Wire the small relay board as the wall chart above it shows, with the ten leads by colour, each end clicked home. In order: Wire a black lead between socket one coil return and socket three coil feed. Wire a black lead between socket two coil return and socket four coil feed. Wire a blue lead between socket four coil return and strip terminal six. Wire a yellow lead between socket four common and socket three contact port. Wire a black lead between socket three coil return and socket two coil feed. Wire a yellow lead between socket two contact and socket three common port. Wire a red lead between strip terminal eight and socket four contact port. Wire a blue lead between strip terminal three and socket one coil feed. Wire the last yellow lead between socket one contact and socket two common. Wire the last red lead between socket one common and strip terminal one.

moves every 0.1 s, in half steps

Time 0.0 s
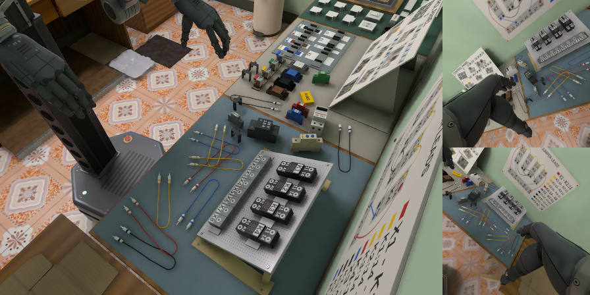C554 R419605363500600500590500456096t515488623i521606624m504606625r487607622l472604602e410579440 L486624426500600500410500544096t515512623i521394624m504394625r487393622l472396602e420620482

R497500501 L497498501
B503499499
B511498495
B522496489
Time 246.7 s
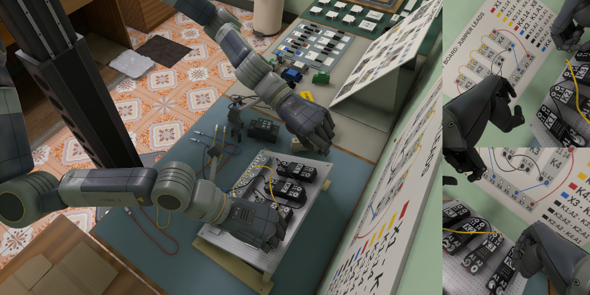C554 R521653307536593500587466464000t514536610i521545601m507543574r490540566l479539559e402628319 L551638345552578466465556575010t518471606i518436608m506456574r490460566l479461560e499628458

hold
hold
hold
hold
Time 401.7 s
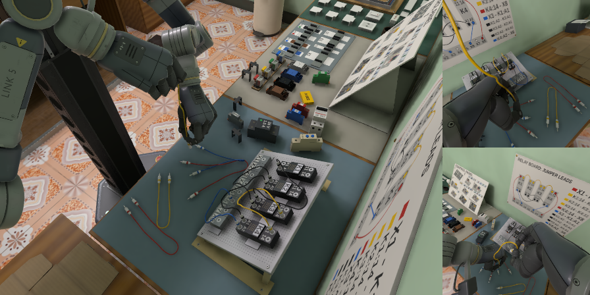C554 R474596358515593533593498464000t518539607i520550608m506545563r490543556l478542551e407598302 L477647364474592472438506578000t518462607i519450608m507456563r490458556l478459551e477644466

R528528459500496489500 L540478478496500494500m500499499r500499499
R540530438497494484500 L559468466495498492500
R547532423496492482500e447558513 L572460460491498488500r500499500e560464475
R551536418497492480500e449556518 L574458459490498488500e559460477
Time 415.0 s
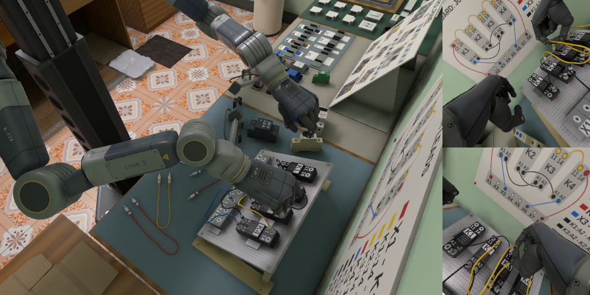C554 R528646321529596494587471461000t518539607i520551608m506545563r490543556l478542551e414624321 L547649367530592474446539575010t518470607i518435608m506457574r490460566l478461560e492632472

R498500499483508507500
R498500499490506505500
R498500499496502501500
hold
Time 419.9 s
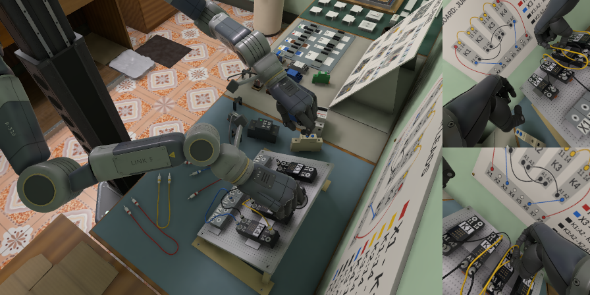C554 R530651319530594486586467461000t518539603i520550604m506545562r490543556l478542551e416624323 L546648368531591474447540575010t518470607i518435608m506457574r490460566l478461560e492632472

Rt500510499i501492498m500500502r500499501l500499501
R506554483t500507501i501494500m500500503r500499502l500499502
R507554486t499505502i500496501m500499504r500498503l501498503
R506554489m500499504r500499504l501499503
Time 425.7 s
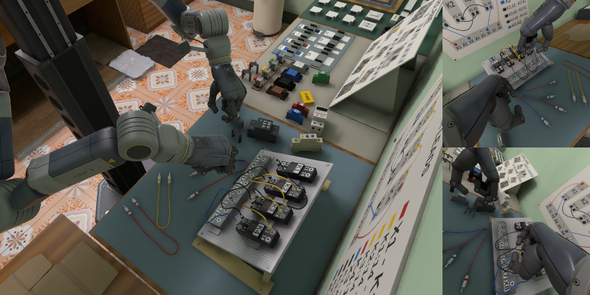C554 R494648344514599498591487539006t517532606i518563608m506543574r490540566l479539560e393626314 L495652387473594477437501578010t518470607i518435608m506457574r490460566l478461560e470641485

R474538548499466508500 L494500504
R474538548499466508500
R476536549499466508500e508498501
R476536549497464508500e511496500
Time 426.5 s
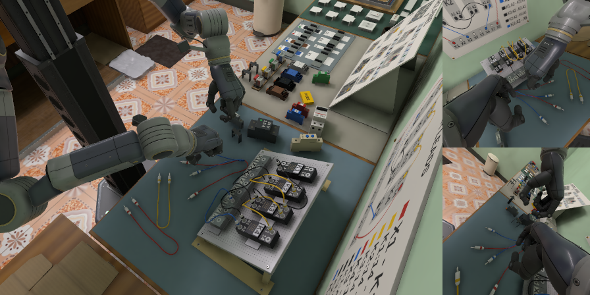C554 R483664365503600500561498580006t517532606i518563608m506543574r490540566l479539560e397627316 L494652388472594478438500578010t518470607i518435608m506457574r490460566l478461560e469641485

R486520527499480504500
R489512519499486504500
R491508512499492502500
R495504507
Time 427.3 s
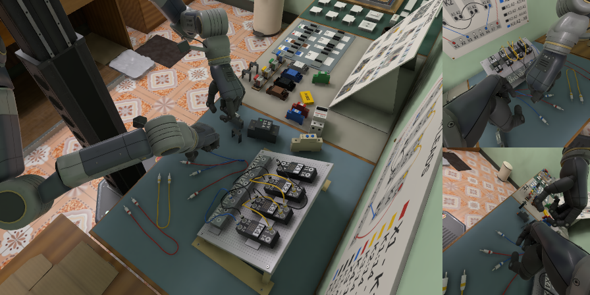C554 R480668370501600500551500586006t517532606i518563608m506543574r490540566l479539560e399627317 L494652387473594478438500578010t518470607i518435608m506457574r490460566l478461560e469641485

R487490483504512501500 L485514482503514491500t500493497i501507497m500500498r500500498l501500498
R478484473506520502500t500498500i500502500 L476522472505522485500t500498499i500503499m501500500r500500499l501500500
R471478464508526503500e448506496 L471526468507526481500t500493497i501507497m500500498r500500498l500500498
R467474456509532503500e441506498 L470530466509528482500t500503501i500498501m500500501r500500501l500500501
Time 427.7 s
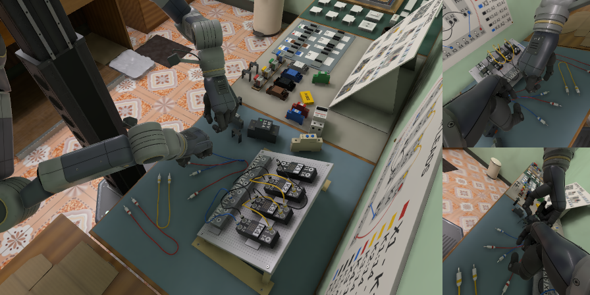C554 R476664363499600505565497576009t517530606i518565608m506543574r490540566l479539560e391629316 L490657382480597487452503588001t518465604i518441606m506457573r490460565l479461558e473640483

R465474455509534503500e439508504 L471530464509530482500
R465474455509534503500 L471530464507530479500t500504502i499496502m500500502
R466474454509532503500 L470528466507528479500
R468474454509532503500 L473528469507526481500
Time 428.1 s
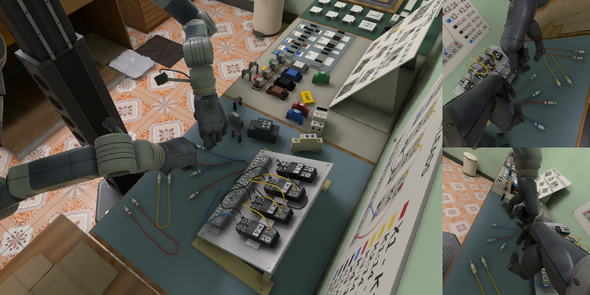C554 R469658353499599512582493557009t517530606i518565608m506543574r490540566l479539560e378631318 L484664374493600496473502596006t518468606i518437608m506457574r490460566l479461560e481639476

R467474456508534503500 L476524472505524485500
R465474455508534503500 L482518481504518489500
R465474455509532503500 L487510489503512492500
R465474455509532505500e460498511 L493504495
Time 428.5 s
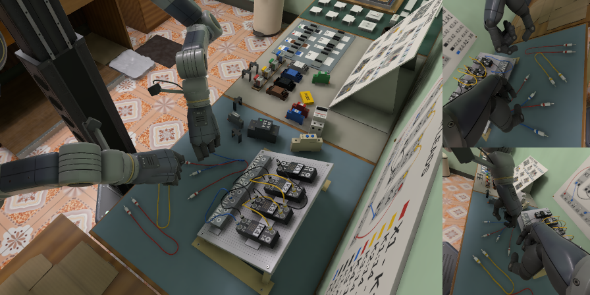C554 R461653343501598519594492534009t517530606i518565608m506543574r490540566l479539560e367633323 L481668370500600500485500599006t518468606i518437608m506457574r490460566l479461560e485638471

R465474455509534505500e462498512
R465474455509534503500e463500514 L499500502
R465472455509532503500e467500516
R465472455509532503500e471498515
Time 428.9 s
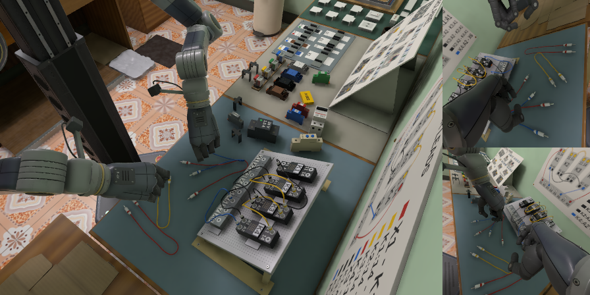C554 R454647333504597526599493509009t517530606i518565608m506543574r490540566l479539560e358633326 L481668370500600500485500599006t518468606i518437608m506457574r490460566l479461560e485638471

R465474455509534503500
R465476455509534503500
R464474457507532505500
R466474458507532505500
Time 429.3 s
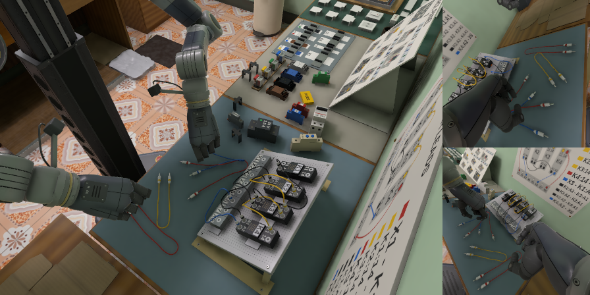C554 R447641323509595530598496483009t517530606i518565608m506543574r490540566l479539560e352633330 L481668370500600500485500599006t518468606i518437608m506457574r490460566l479461560e485638471

R468476459508530503500
R474480467508524503500
R480484478506518502500
R488490485504514501500e491492497
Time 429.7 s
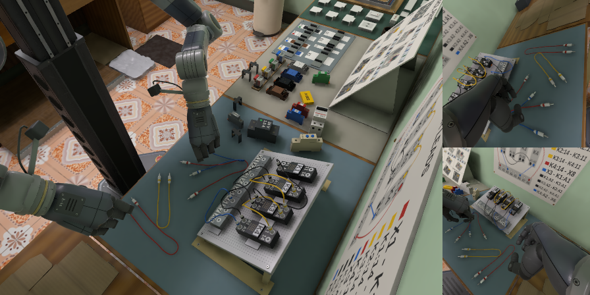C554 R442638317513593533594499466009t517530606i518565608m506543574r490540566l479539560e349632331 L481668370500600500485500599006t518468606i518437608m506457574r490460566l479461560e485638471

R491492490502508501500
R495496496500504500500
hold
hold
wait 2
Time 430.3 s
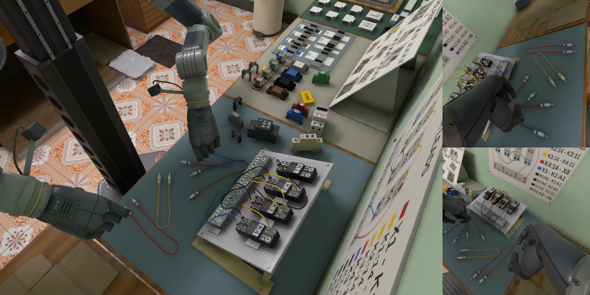C554 R441637316514593533593499463009t517530606i518565608m506543574r490540566l479539560e348631331 L481668370500600500485500599006t518468606i518437608m506457574r490460566l479461560e485638471

hold
R499498504
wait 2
R499500502
hold
R502500505
R510506519 L501500503500498500500
R522516533 L501500504500496500500
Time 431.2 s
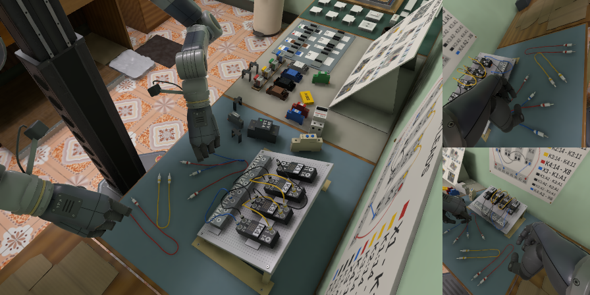C554 R442638317514593533593499463009t517530606i518565608m506543574r490540566l479539560e349632331 L481668370500600500485500599006t518468606i518437608m506457574r490460566l479461560e485638471

R535526551 L501498504500496500500
R545532563
R551536570e531524515
R549536571
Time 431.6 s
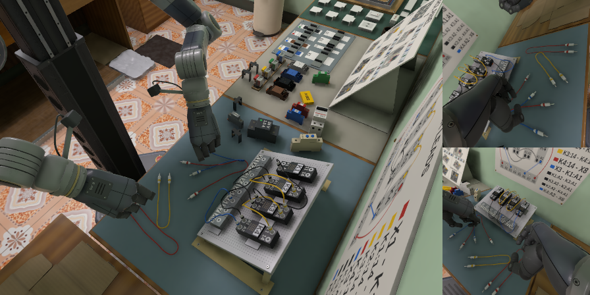C554 R452645329514593533593499463009t517530606i518565608m506543574r490540566l479539560e354637335 L481668370500600500483500599006t518468606i518437608m506457574r490460566l479461560e484638471

R545532565 L499500502
R539528557
R529522543
R520514528
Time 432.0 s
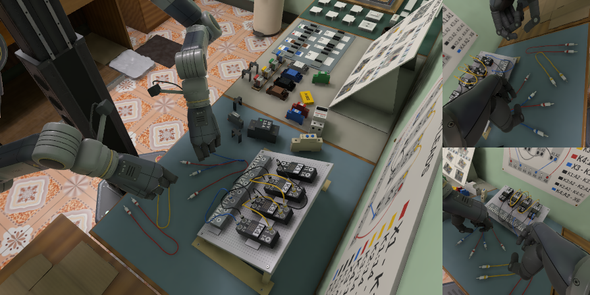C554 R460651341514593533593499463009t517530606i518565608m506543574r490540566l479539560e360642339 L481668370500600500483500599006t518468606i518437608m506457574r490460566l479461560e484639471

R508506513
hold
hold
hold
hold
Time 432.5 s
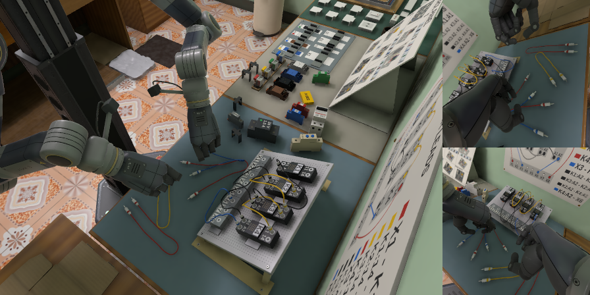C554 R462652343514593533593499463009t517530606i518565608m506543574r490540566l479539560e361642340 L481668370500600500483500599006t518468606i518437608m506457574r490460566l479461560e484639471

hold
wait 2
L499518502
L499540502
L498552499
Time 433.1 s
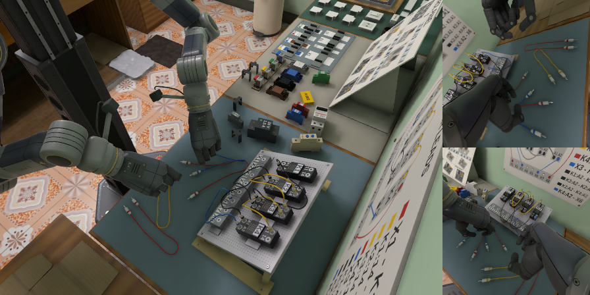C554 R461652343514593533593499463009t517530606i518565608m506543574r490540566l479539560e361642340 L481674370500600500483500599006t518468606i518437608m506457574r490460566l479461560e482639472

L498552499
L499546502e491502507
L499536502e495500507
L499524502e497500503
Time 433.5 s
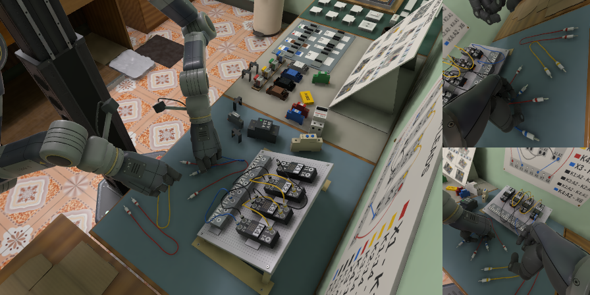C554 R461652343514593533593499463009t517530606i518565608m506543574r490540566l479539560e361642340 L481683370500600500483500599006t518468606i518437608m506457574r490460566l479461560e480640473

L499516502
L497514501
L497514501
hold
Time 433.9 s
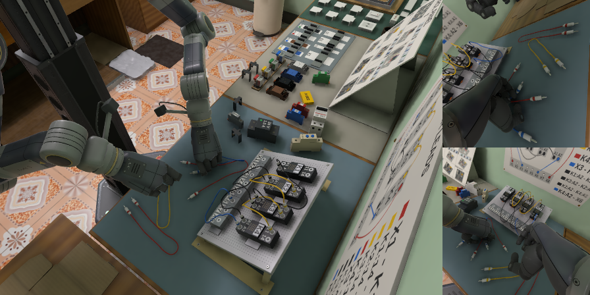C554 R461652343514593533593499463009t517530606i518565608m506543574r490540566l479539560e361642340 L481686370500600500483500599006t518468606i518438607m506457574r490460566l479461560e479641474

L499504502
Lt500496500i500503501
Lt500495500i501504501
hold
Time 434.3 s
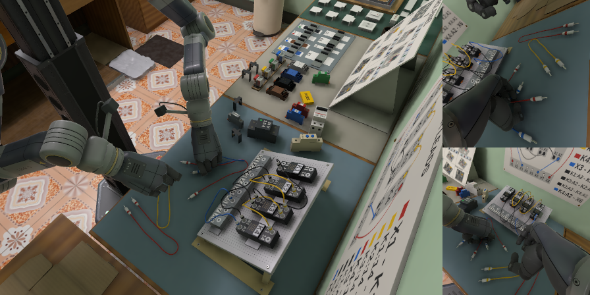C554 R461652343514593533593499463009t517530606i518565608m506543574r490540566l479539560e361642340 L482686370500600499483501599002t518465606i518439608m506457574r490460566l479461560e479641474

Li500499500
Li499498500
R497498501 Lt500499500
Lt500503500i500501501
